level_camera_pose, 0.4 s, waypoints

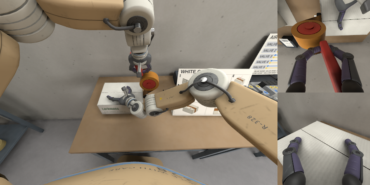R -129 445 403, -56 32 76, 80 0 59, 125, tips 0 -72 146, 0 70 147. L 11 288 404, 5 88 46, -100 5 2, 16, tips 0 19 147, 0 -14 144. Base. Head 4 48. Camera 563, 0 75 67, 100 0 0
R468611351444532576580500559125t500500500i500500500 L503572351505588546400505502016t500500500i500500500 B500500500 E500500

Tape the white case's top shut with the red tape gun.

R468614350443534575580500560126t500502500i500506498 L501567351515587547401516502000t500465479i500541472
